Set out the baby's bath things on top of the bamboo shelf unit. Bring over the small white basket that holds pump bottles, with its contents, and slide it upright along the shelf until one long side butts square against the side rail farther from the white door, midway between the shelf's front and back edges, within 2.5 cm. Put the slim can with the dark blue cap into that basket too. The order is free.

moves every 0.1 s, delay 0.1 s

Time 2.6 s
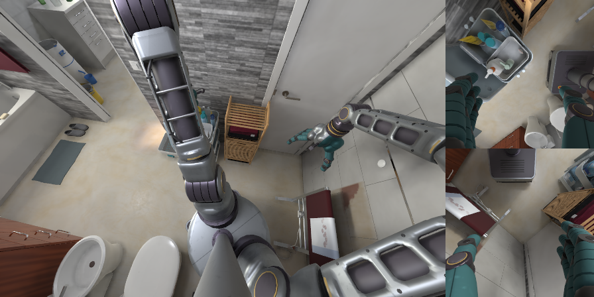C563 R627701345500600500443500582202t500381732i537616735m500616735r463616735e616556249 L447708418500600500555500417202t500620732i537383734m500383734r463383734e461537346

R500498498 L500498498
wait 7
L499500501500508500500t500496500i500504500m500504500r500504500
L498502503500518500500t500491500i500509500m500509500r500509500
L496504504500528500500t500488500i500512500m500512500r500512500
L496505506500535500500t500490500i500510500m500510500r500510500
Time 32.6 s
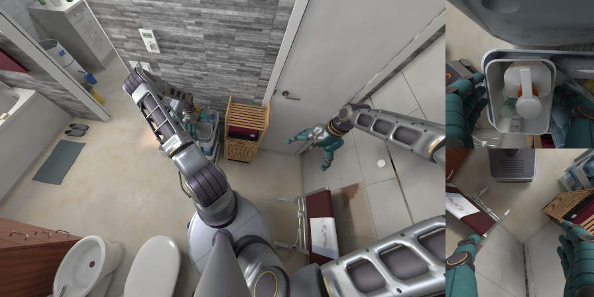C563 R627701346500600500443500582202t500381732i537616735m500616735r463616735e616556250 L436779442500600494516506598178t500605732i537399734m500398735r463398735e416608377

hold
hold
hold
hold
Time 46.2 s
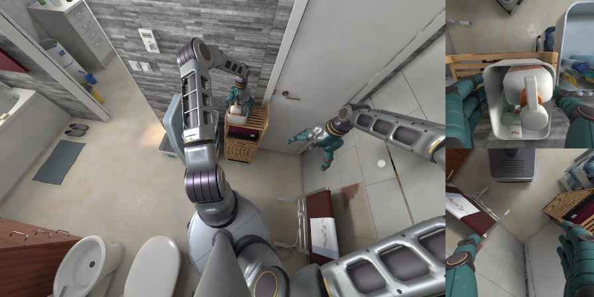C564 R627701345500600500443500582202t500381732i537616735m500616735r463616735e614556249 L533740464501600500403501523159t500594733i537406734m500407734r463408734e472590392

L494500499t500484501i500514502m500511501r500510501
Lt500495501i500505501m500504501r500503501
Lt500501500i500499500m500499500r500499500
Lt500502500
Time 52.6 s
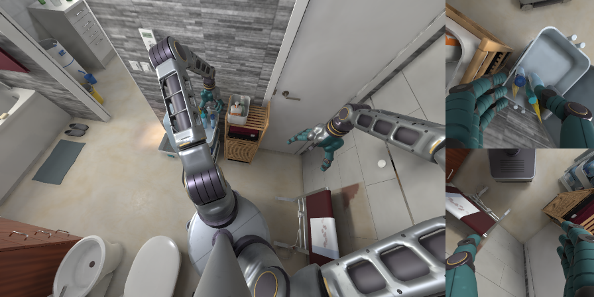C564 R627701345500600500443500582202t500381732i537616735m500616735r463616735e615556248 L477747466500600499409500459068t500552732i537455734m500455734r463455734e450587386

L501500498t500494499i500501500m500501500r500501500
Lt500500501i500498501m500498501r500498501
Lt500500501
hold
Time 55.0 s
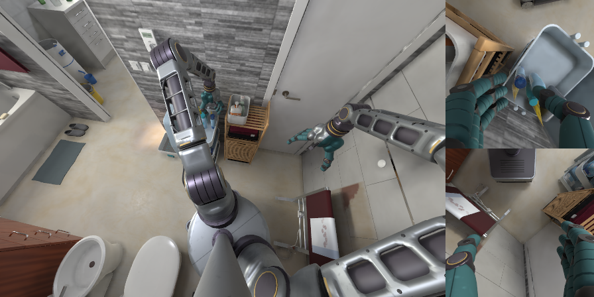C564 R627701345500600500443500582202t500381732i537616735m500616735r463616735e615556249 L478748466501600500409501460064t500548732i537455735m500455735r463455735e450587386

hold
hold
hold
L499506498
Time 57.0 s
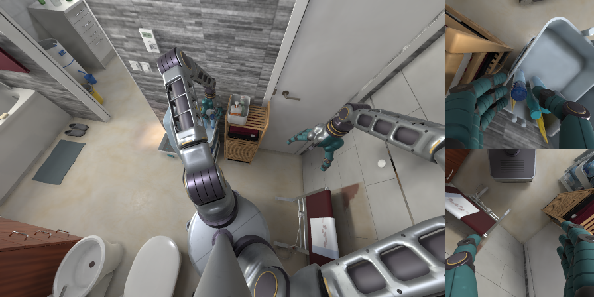C564 R627701345500600500443500582202t500381732i537616735m500616735r463616735e615556249 L477764465500600500408500460064t500548732i537455735m500455735r463455735e451597390

hold
hold
hold
hold
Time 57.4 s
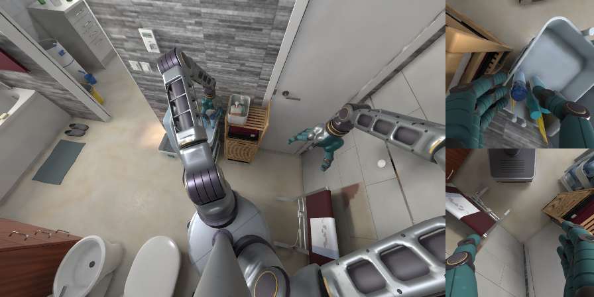C564 R627701345500600500443500582202t500381732i537616735m500616735r463616735e615556249 L477764465500600500408500460064t500548732i537455735m500455735r463455735e451597390

hold
Lt500494500i500506500m500506500r500506500
Lt500489500i500512500m500512500r500512500
Lt500488500i500513500m500513500r500513500
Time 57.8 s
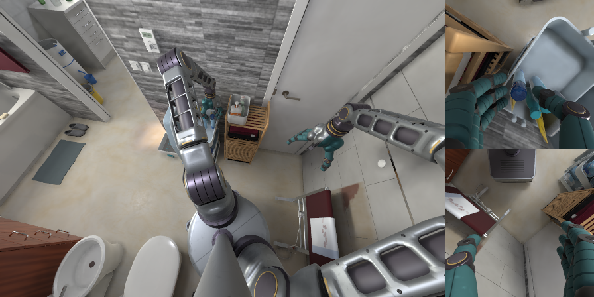C564 R627701345500600500443500582202t500381732i537616735m500616735r463616735e615556249 L477764465500600500408500460058t500545732i537458735m500458735r463458735e451597390

Lt500488500i500513500m500513500r500513500
Lt500488500i500513500m500513500r500513500
Lt500496500i500506500m500501500r500506500
L500498499t500498498i500499499m500503498r500499499
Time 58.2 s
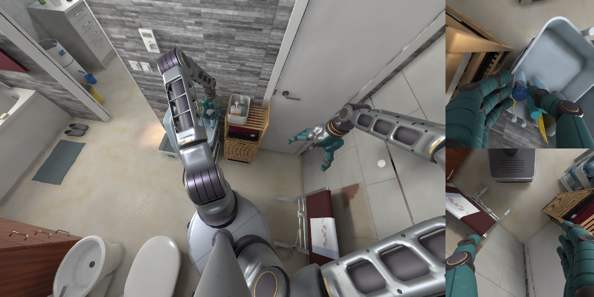C564 R627701345500600500443500582202t500381732i537616735m500616735r463616735e615556249 L477764466500600500408500460036t500533733i537475735m500469736r463475735e451597390

Lt500495497i500498499m500506497r500498499
Lt500493497i500500499m500508497r500500499
Li500501499m500507498r500501499
L500492499t500492498i500502499m500509498r500502499
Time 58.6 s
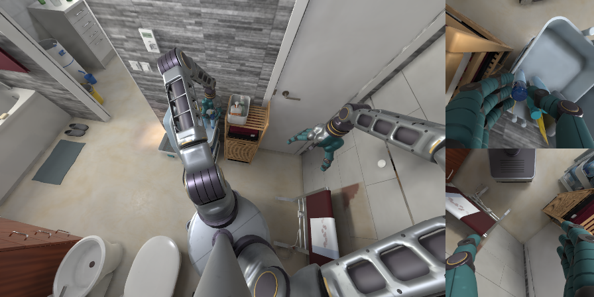C564 R627701345500600500443500582202t500381732i537616735m500616735r463616735e615556249 L477764466500600500408500460036t500533731i537474734m500468735r463474734e451598390

L500484498
L500475499
L499469499i500501500r500501500
L500469498
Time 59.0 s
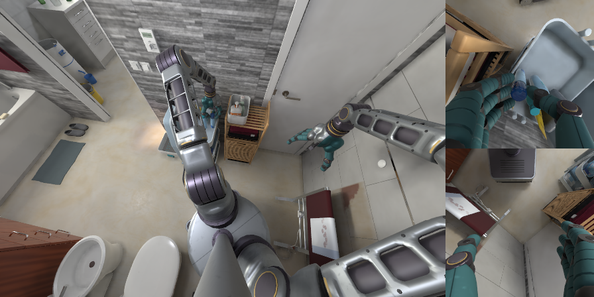C564 R627701345500600500443500582202t500381732i537616735m500616735r463616735e615556249 L477759465500600501408500460036t500531731i537475733m500467736r463475733e451593389

L500475499i500501500m500511496r500501500e497492496
L500484499
hold
hold
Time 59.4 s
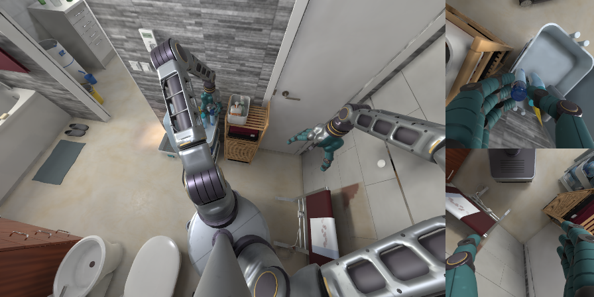C563 R627702345500600500443500582202t500381732i537616735m500616735r463616735e615556249 L477749466500600501408500460035t500532731i537476733m500468735r463476733e450587386

L500498498
hold
hold
hold
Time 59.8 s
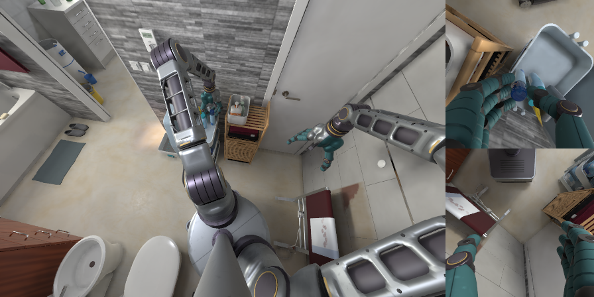C564 R627702345500600500443500582202t500381732i537616735m500616735r463616735e615556249 L477749465500600500408500460035t500532731i537476733m500468735r463476733e450587386

L500497498
hold
hold
hold
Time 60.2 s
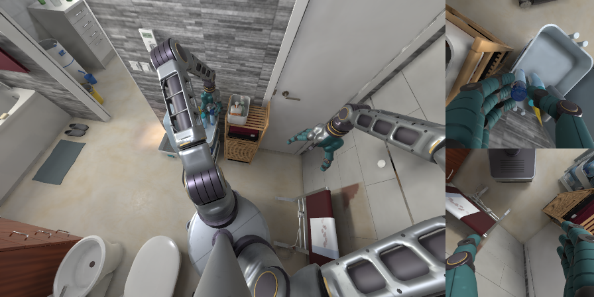C564 R627702345500600500443500582202t500381732i537616735m500616735r463616735e615556249 L477749465500600500408500460035t500532731i537476733m500468735r463476733e450587386

hold
hold
hold
hold
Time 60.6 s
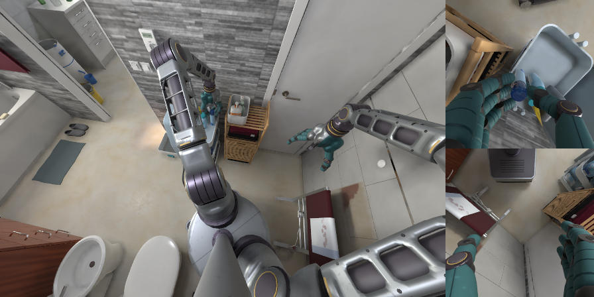C564 R627702345500600500443500582202t500381732i537616735m500616735r463616735e615556249 L477749465500600500408500460035t500532731i537476733m500468735r463476733e450587386

hold
hold
hold
L500487499
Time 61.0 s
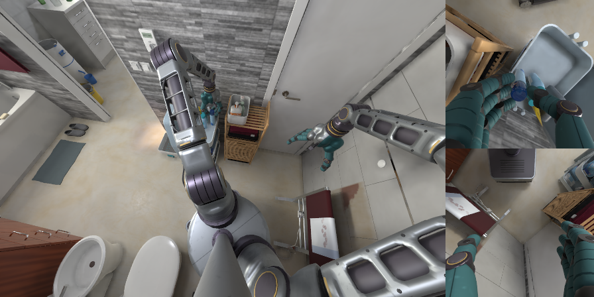C564 R627702345500600500443500582202t500381732i537616735m500616735r463616735e615556249 L477749465500600500408500460035t500532731i537476733m500468735r463476733e450587386

L500475499
L500461499
L500452498
L500446498
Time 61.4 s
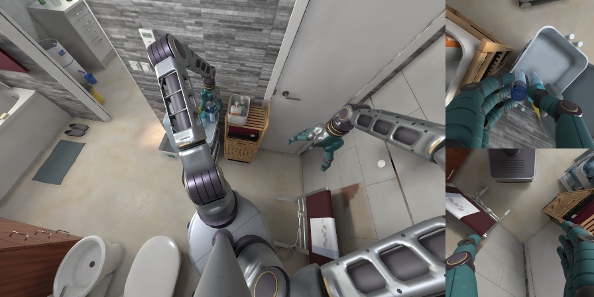C564 R627702345500600500443500582202t500381732i537616735m500616735r463616735e615556249 L477738465500600501408500460035t500532731i537476733m500468735r463476733e450577381

L499445498
L499444499e499480486
L499444499
L500444499
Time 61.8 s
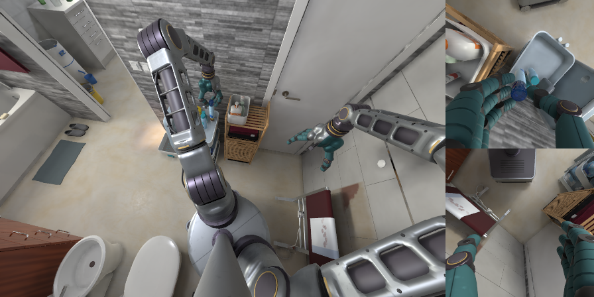C563 R627702345500600500443500582202t500381732i537616735m500616735r463616735e615556249 L477718465500600501408500461035t500532731i537476733m500468735r463476733e450568375

L504445500
L514449504
L526456508
L539469513
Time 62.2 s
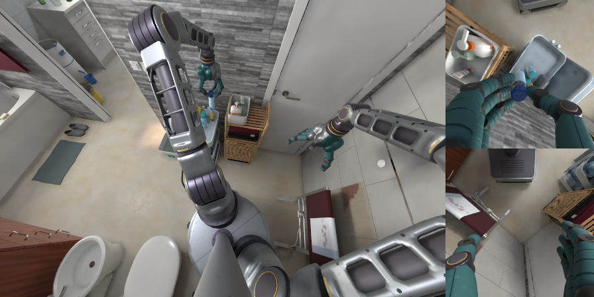C563 R627701346500600500443500582202t500381732i537616735m500616735r463616735e616556249 L481693467500600501408500460035t500532731i537476733m500468735r463476733e454557368

L546483515e519517520
L550494517e521523524
L551498517e525524525
L552498516e528524523
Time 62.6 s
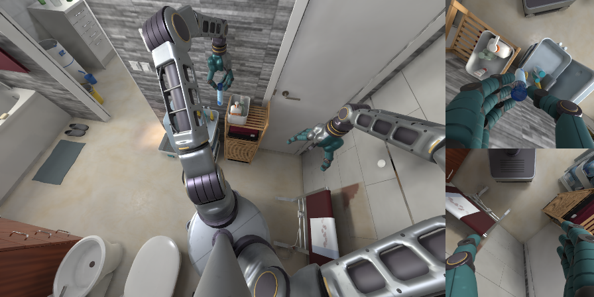C564 R627701346500600500443500582202t500381732i537616735m500616735r463616735e615556249 L501687474499600499408499460035t500532731i537476733m500468735r463476733e463565376

L551497515e529524522
L550498515
L547501515
L534514510
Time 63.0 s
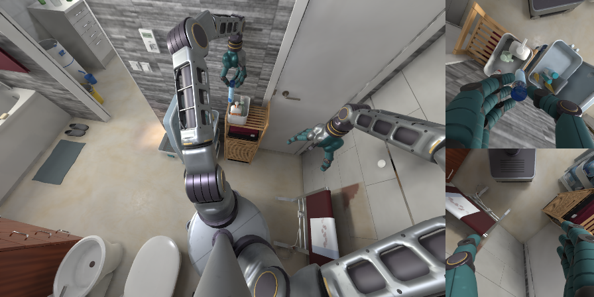C564 R627701345500600500443500582202t500381732i537616735m500616735r463616735e615556249 L520687480499600499408499460035t500532731i537476733m500468735r463476733e473572383

L520527506m500512496
L507535501
L500537499
L498537498
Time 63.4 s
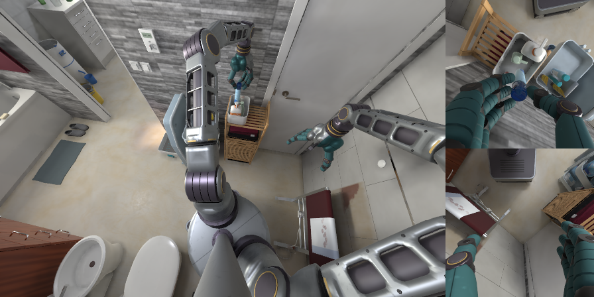C564 R627702345500600500443500582202t500381732i537616735m500616735r463616735e615556248 L531698484499600499408498460035t500532731i537476733m500468735r463476733e480582388

L499536498e497520508
L499529498
L498522498
L499514498
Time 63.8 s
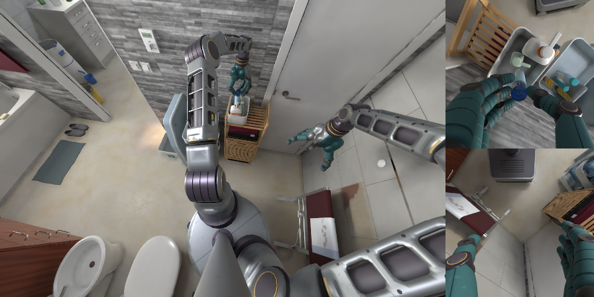C564 R627701345500600500443500582202t500381732i537616735m500616735r463616735e615556248 L531715484499600499408499460035t500532731i537476733m500468735r463476733e480589392

L499510497
L499507498
L499506499
L499503499
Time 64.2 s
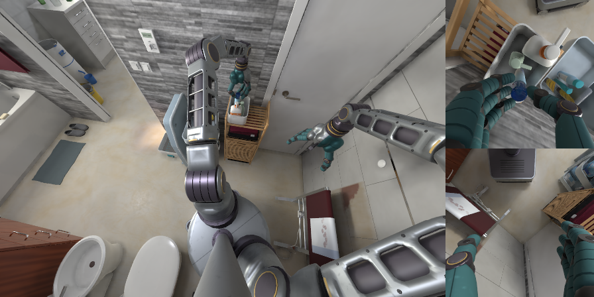C564 R627701345500600500443500582202t500381732i537616735m500616735r463616735e615556249 L531720484500600500408499460035t500532731i537476733m500468735r463476733e480591393

hold
hold
L500497498
hold
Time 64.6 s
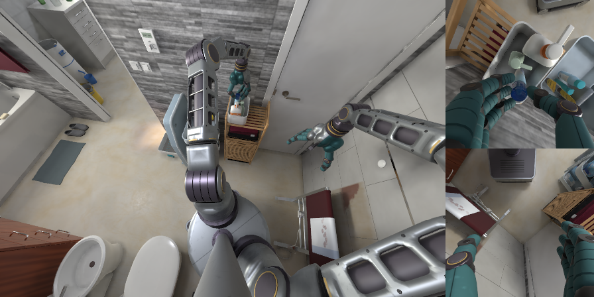C564 R627701345500600500443500582202t500381732i537616735m500616735r463616735e615556249 L531722484500600500408500460035t500532731i537476733m500468735r463476733e480591393

hold
hold
hold
hold
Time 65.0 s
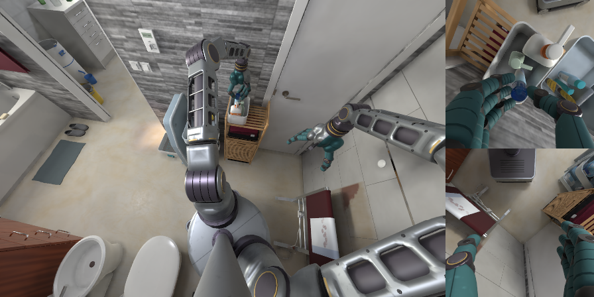C564 R627701345500600500443500582202t500381732i537616735m500616735r463616735e615556249 L531722484500600500408500460035t500532731i537476733m500468735r463476733e480591393

hold
hold
hold
Lt500497499m500507498
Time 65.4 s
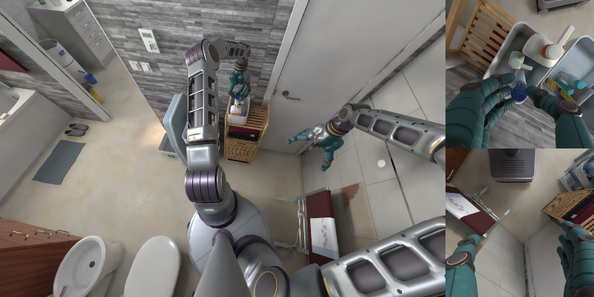C564 R627701345500600500443500582202t500381732i537616735m500616735r463616735e615556249 L531722484500600500408500460035t500532731i537476733m500468735r463476733e480591393

Lt500499500m500501500
Lt500501500i500499500m500499500r500499500
Lt500501500i500498500m500498500r500498500
Lt500502500i500497500m500498500r500497500
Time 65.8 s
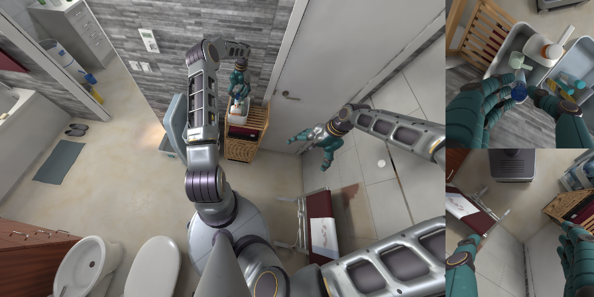C564 R627701345500600500443500582202t500381732i537616735m500616735r463616735e615556249 L531722484500600500408500460038t500533732i537476733m500466736r463476733e480591393

Lt500503500i500496500m500498500r500496500
L500498498t500508500i500489501m500494500r500489501
Lt500513500i500483501m500489499r500483501
Lt500516500i500481501m500487499r500481501
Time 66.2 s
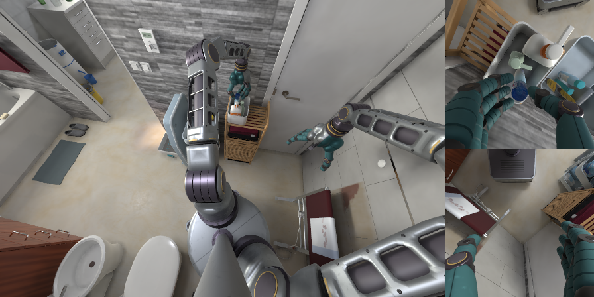C564 R627701345500600500443500582202t500381732i537616735m500616735r463616735e615556249 L531722484500600500408500460048t500538732i537468734m500462736r463468734e480591393

Lt500511500m500492499
hold
Lm500499500
L499493498r500499500
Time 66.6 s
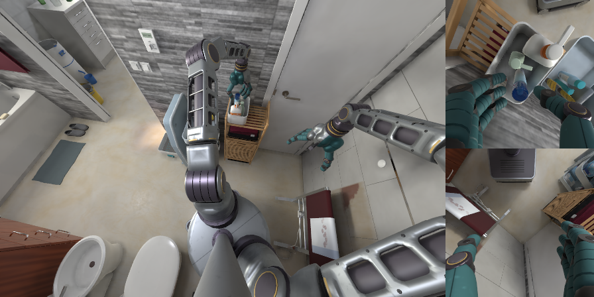C564 R627701345500600500443500582202t500381732i537616735m500616735r463616735e615556249 L531722484500600500408500460071t500551732i537452734m500452735r463452734e480591393

L499484498
L500471498
L500459498
L500453496
